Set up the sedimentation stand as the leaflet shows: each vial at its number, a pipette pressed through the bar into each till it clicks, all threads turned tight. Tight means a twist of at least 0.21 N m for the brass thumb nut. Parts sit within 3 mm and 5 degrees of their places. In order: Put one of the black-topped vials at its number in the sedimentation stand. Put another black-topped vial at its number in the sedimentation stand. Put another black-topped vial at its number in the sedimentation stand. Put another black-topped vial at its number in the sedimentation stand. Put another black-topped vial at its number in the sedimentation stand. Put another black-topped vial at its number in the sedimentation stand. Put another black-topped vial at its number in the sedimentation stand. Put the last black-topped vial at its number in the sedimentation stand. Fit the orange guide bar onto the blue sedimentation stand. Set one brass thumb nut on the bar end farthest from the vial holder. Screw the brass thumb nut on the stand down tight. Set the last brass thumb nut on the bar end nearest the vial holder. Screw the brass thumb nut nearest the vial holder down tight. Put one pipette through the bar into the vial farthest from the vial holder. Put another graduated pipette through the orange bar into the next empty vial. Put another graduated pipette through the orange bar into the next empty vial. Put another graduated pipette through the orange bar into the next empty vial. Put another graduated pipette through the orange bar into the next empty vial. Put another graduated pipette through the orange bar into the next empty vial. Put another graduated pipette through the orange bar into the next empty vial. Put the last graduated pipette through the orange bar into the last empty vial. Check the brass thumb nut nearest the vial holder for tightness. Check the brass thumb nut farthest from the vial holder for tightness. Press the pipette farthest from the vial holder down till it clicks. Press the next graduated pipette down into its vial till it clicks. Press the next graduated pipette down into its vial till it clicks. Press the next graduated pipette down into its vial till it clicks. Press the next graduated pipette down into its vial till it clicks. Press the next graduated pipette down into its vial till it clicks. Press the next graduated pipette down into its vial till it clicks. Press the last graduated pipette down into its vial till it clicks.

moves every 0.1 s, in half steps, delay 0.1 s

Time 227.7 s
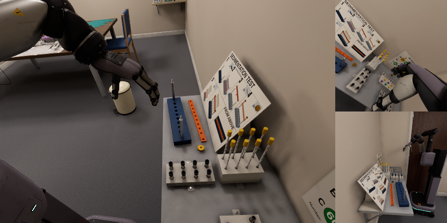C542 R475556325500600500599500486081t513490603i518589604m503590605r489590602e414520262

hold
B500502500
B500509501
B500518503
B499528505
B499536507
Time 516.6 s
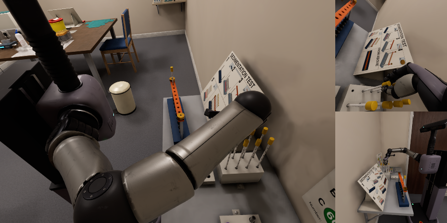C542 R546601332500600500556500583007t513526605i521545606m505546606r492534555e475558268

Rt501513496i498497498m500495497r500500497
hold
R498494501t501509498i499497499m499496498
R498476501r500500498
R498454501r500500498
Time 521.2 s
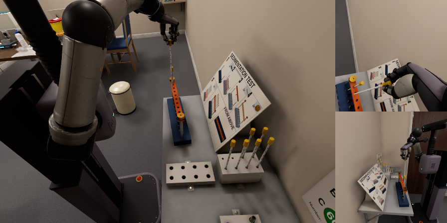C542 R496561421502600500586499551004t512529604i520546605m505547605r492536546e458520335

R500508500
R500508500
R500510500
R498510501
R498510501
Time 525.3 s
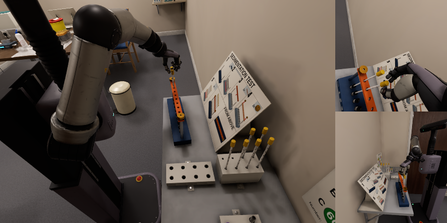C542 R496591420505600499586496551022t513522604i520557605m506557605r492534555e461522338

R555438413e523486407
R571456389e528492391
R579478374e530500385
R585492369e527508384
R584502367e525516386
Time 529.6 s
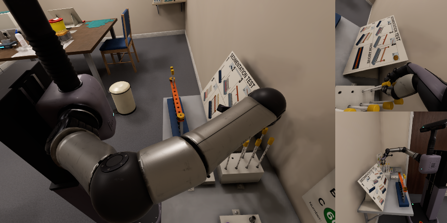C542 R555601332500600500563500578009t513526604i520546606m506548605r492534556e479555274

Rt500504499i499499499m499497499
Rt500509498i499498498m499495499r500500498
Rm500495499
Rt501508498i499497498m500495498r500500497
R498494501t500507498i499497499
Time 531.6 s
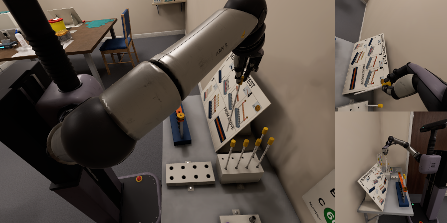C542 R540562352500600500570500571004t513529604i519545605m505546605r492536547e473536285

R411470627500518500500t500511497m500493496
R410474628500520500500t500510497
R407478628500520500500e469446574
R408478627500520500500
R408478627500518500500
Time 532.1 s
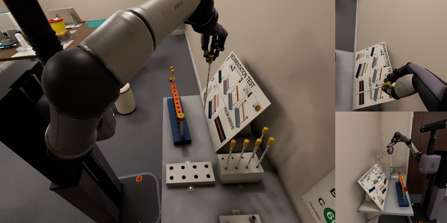C542 R523557376500600500579500562004t513528604i519545605m506546605r492536547e468525298

R408478627502516499500
R407478628502516499500
R407482628502514499500e460470603
R407488625500512500500e462480606
R415508618e469490598
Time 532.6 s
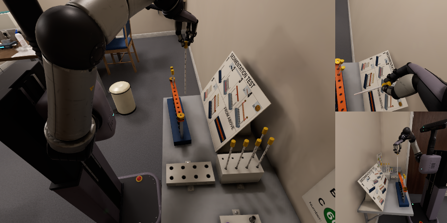C542 R508553397500600500584500554004t513528604i519545605m506546605r492536547e461519313

R427528605500506500500e472496587
R448544577
R470546547
R486536523
hold
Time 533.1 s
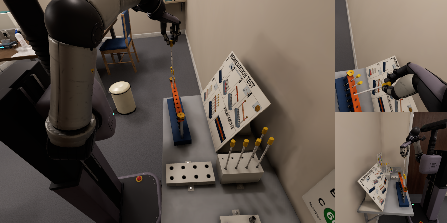C542 R496560414500600499586500551004t513528604i519545605m506546605r492536547e456517329

Ri500497499m499492496
hold
hold
hold
hold
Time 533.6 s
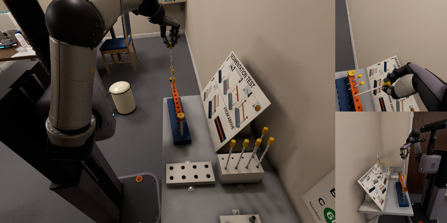C542 R496561414500600500586500551004t513529604i520544605m506546605r492536547e456517329

hold
R500500497
hold
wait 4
R501500502503500497500i499498499m499491495
R501500502506500495500e506500489
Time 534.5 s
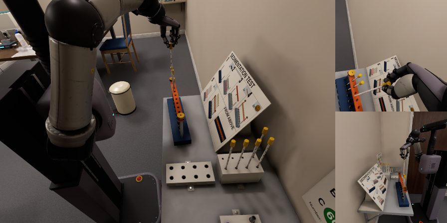C542 R496561414500600500586500551004t513529604i520544605m506546605r492536547e456517329

R501504502e511502488
R501506502e515504490
R501508502e510504494
R501508502502500499500e507504496
R498508501
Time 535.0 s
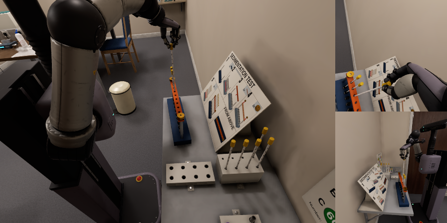C542 R497562414503600503586496551004t513529604i520545605m505546605r492536547e458518327

R498510501
R498512501
R500512500
R500510500
hold
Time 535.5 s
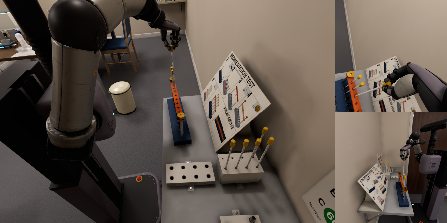C542 R497564414503600503586496551004t513529604i520545605m505546605r492536547e458518327

hold
hold
hold
R498518501
R498540501
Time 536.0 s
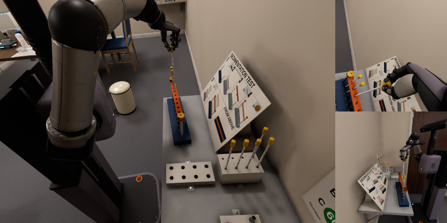C542 R497565414503600503586496551004t513529604i520545605m505546605r492536547e458518327

R498572501
R498596501
R500614500e505506522
R500620500
R499612498
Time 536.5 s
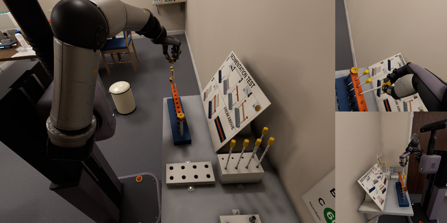C542 R497582414503600503586496551004t513529604i520545605m505546605r492536547e458519330

R497594500
R497566500
R499540498
hold
R500508500
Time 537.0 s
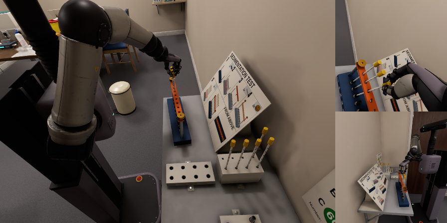C542 R497595414503600503586496551004t513529604i520545605m505546605r492536547e457519335

hold
Rt499511496m499491495
hold
hold
R500500500t499505499i500499500m500495498
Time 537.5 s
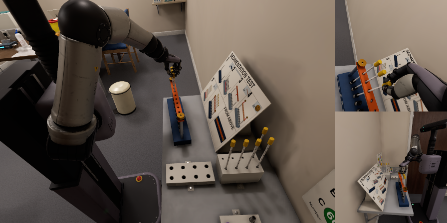C542 R497595414503600503586496551004t513529604i520545605m504546605r492536547e457519335

Rt500499500i500501500m501500500
Rt500498500i500502500m501502500
Rt500497500i500503500m500503500
Rt500496500i500504500m500504500
Rt500494500i500510500m500509500r500499503
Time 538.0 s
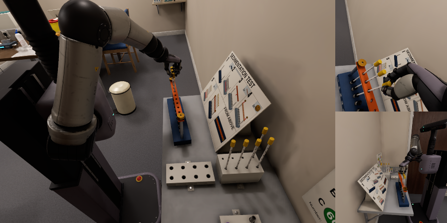C542 R497595414503600503586496551009t513526604i520547605m505548605r492536547e457519335

Rt500496500r500498505
Rt500498500r500498506
Rr500499505
R500496500r500500504
R500478500
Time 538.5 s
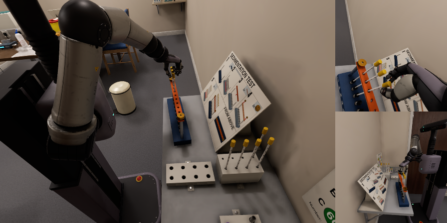C542 R497595414503600503586496551022t513522604i520557605m505557605r492534554e457519335

R503458495
R520438475
R539430448e524496427
R563438420498500501500
R580456397
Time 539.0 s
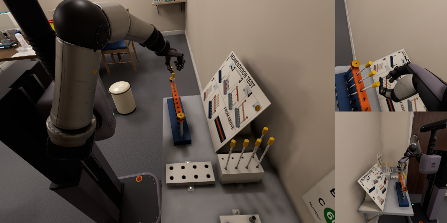C542 R501585409503600503586496551022t513522604i520557605m505557605r492534555e460519326

R591476385
R595492381498500501500e537522396
R596502378497500503500e537530399
R597508377e538538404
R597510377497500503500e534542407
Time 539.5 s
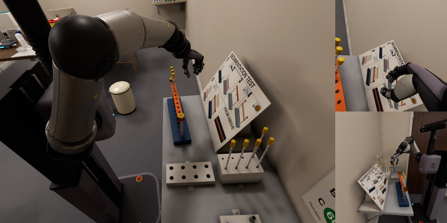C542 R519582386502600502586498551022t513522604i520557605m505557605r492534555e467523307

R598510378e531544413
R598510378e529548420
R598510378496500501500e527550427
R598510378e525552434
R598510378e523554441
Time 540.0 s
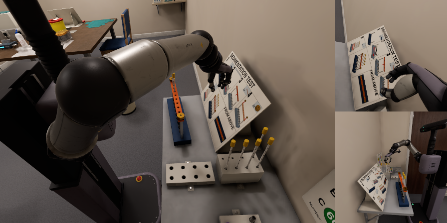C542 R538584363500600501586499551022t513522604i520557605m505557605r492534555e473532291

R597512380e524554448
R597516380e525556455
R594528382
R591542388
R576558408
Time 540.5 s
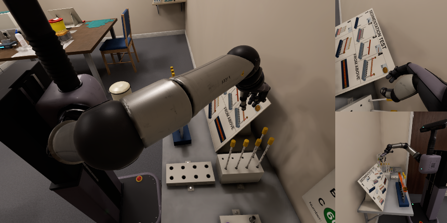C542 R556588341500600500586500551022t513522604i520557605m505557605r492534555e477542283

R558566432
R534566460
R517556480
R505538493500500500500
hold
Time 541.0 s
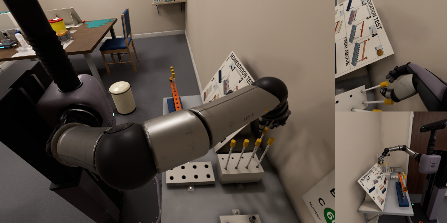C542 R564599332500600500586500551022t513522604i520557605m505557605r492534555e481548281

hold
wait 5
R497496503
hold
hold
R497498503
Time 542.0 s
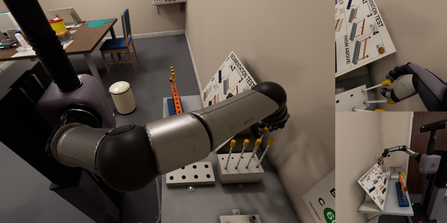C542 R564601331500600500586500551022t513522604i520557605m505557605r492534555e481549281

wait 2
R498500504
Rt500503500i500497500m500497500
Ri500496500m500496500
Rt500504500i500496500
Ri500496500m500496500
Rt499503500i500496500m500496500
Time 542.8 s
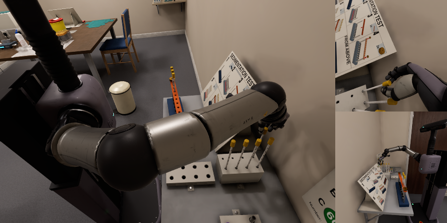C542 R564601332500600500586500551015t513525604i520552605m505553605r492534555e481549281

Ri500496500m500496500
Rt500503500i500495500m500496500
Rt500503500i500495500m500496500
Ri500495500m500496500
Rt500498500i500499500m500498500
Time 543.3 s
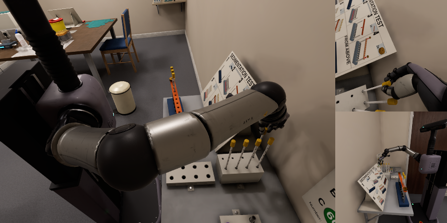C542 R564601332500600500586500551007t513527604i520547606m505548605r492534555e481549281

Rt501504499i499498499m500499499
Rt501510497i499497498m500497498r500500498
R498496501t501514496i499495498m500496498
R498478501m500496498r500500497
R498456501i499494498m500495498
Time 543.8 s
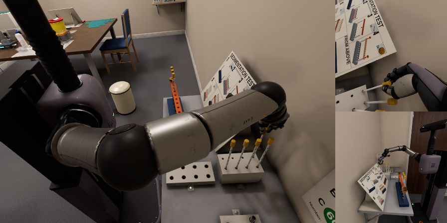C542 R564601332500600500586500551005t513529604i520546605m505547605r492534554e481549281

R497432503m499494497r500500498
R497416503r500500498e494482508
R497406503r500500498e494480511
R498402504t501509497i499495498m500495498r500500498e495480515
R495402507t501507498i499496499m500496499r500500498
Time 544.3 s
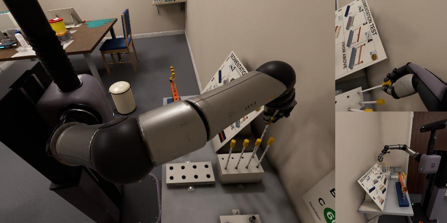C542 R564586332500600500586500551004t512529604i520546605m505547605r492534550e480545283

R489400515r500500498
R468400536m500496498r500501498
R444406561
R423418585
R409432600e466450522
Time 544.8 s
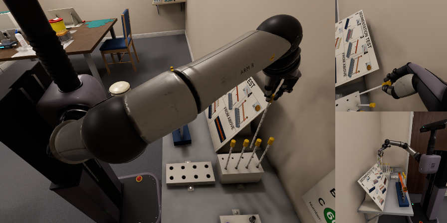C542 R558568339500600500586500551005t512529604i520546606m505547605r492535548e477538287

R400448607r500501499e464452523
R398458612t501509497m500495498e464454526
R397466613t501510497i498495498e465454533
R395468614t502511496i498494497m500494497e466454540
R395470617e467454547
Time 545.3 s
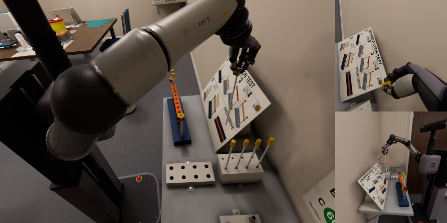C542 R539560359500600500586500551005t512529604i520546605m505547605r492536547e470529292

R395470617e468456554
R398472617e467458560
R398472617e467462566
R398474617e468464573
R399476619e466468577
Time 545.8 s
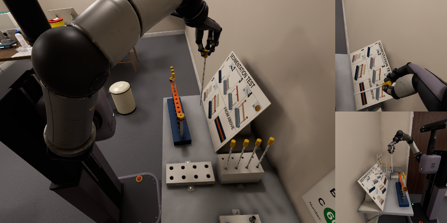C542 R520555381500600500586500551004t513529604i520546605m506547605r492536547e463521304

R399482619t501510497i499495499m499495498e466472583
R401492617t501509498i499496499e464478584
R404512609t501510497i499495498e476488573
R414534593t501511496i499494497m500494497e488496560
R437546565e497500539
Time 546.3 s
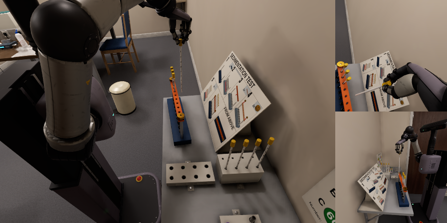C542 R502554402500600500586500551004t513529604i520546605m505547605r492536547e458517318

R462550538
R482536518t501509498i499496499m500495498
R492522507
hold
Rt501510497
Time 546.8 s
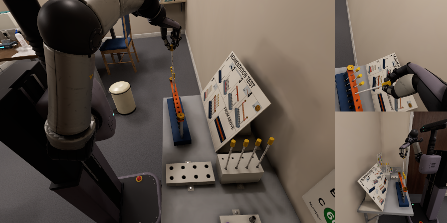C542 R497561407500600500586500551005t513529604i520546605m505547605r492536547e458517321

hold
hold
hold
Rt501510496i499495498m499494497
R500500500t501511496
R502500499
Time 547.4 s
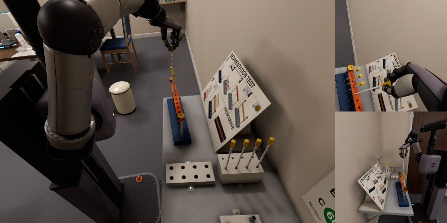C542 R497561407500600500586500551004t513530604i520546605m505547605r492536547e458517321

hold
hold
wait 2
R498500501500500497500
R498502501503500495500e503500495
R498504501e506502492
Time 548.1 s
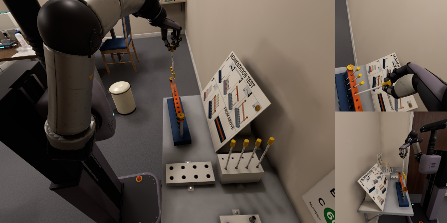C542 R497561407501600500586499551004t513530604i520546605m505547605r492536547e458517321

R498506501503500495500e513504491
R498508501e512506495
R498508501
R498508501
R500508500
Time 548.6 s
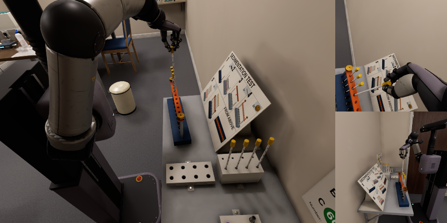C542 R497562407503600501586496551004t513530604i520546605m505547605r492536547e459518320

R500510500
R500514500
R500512500
hold
R498504501
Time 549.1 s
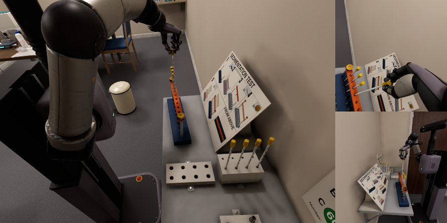C542 R497564407503600502586496551004t513530604i520546605m505547605r492536547e460518320

hold
hold
hold
R500518500
R500540500
R500572500
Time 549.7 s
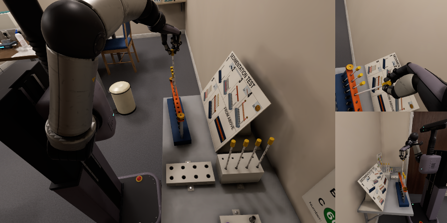C542 R497565407503600502586496551004t513530604i520546605m505547605r492536547e459518320

R498596501e507504515
R498614501e508506522
R498620501e508506530
R500610500e505506533
R499594498
